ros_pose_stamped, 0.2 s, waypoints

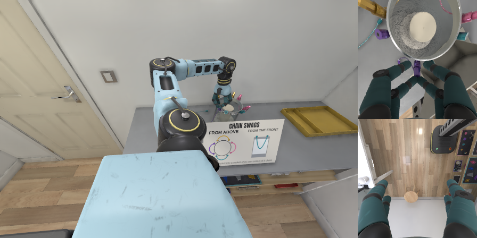R 324 -491 513, 0 0 -100, 0 100 0, 112, tips 19 -66 131, 19 66 131, -19 66 131, -19 -66 131. L 333 597 230, 12 -8 -99, 70 -70 15, 22, tips 19 19 131, 19 -19 131, -19 -7 131, -19 6 130. Base. Head 86 46. Camera 52 75 670, 5 69 -72, 100 -7 0
right_pose: {position: {x: 0.3242, y: -0.4909, z: 0.5126}, orientation: {x: 0.000, y: 1.000, z: 0.002, w: 0.001}}
right_gripper: {position: 0.1117}
right_thumb: {thumb_x: 0.0186, thumb_y: -0.0658, thumb_z: 0.1312}
right_index: {index_x: 0.0186, index_y: 0.0657, index_z: 0.1312}
right_middle: {middle_x: -0.0186, middle_y: 0.0657, middle_z: 0.1312}
right_ring: {ring_x: -0.0186, ring_y: -0.0657, ring_z: 0.1312}
left_pose: {position: {x: 0.3333, y: 0.5974, z: 0.2304}, orientation: {x: 0.922, y: 0.381, z: 0.042, w: 0.062}}
left_gripper: {position: 0.0221}
left_thumb: {thumb_x: 0.0186, thumb_y: 0.0189, thumb_z: 0.1308}
left_index: {index_x: 0.0186, index_y: -0.0194, index_z: 0.1311}
left_middle: {middle_x: -0.0186, middle_y: -0.0066, middle_z: 0.1308}
left_ring: {ring_x: -0.0186, ring_y: 0.0064, ring_z: 0.1304}
base: {forward: 0.0000, left: 0.0000, turn_left: 0.000}
head: {pan: 1.500, tilt: 0.806}

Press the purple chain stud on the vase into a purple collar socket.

right_pose: {position: {x: 0.3264, y: -0.4883, z: 0.5133}, orientation: {x: 0.000, y: 1.000, z: 0.000, w: -0.001}}
left_pose: {position: {x: 0.3356, y: 0.5990, z: 0.2244}, orientation: {x: 0.922, y: 0.381, z: 0.045, w: 0.060}}
left_gripper: {position: 0.0200}
left_thumb: {thumb_x: 0.0186, thumb_y: 0.0184, thumb_z: 0.1309}
left_index: {index_x: 0.0186, index_y: -0.0174, index_z: 0.1311}
left_middle: {middle_x: -0.0186, middle_y: -0.0197, middle_z: 0.1309}
left_ring: {ring_x: -0.0186, ring_y: 0.0202, ring_z: 0.1306}
base: {forward: 0.0002, left: 0.0000, turn_left: 0.000}
head: {pan: 1.497, tilt: 0.806}
